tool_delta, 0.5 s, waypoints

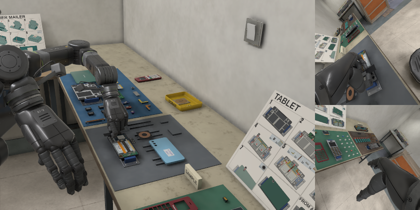R -183 394 537, 0 100 0, 82 0 -58, 96, tips 15 -12 123, 21 106 124, 4 106 125, -13 107 122, -28 104 102. L -151 605 1044, 1 100 1, -40 -1 92, 5, tips 17 -32 106, 18 -61 107, 6 -43 67, -10 -41 60, -21 -40 54. Base. Camera 647, 1 42 91, 100 -2 0

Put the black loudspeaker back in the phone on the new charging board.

R500500500500500500500 L479396502500498498497t500499499i500503498m500500500r500500500l500500500 B500500500
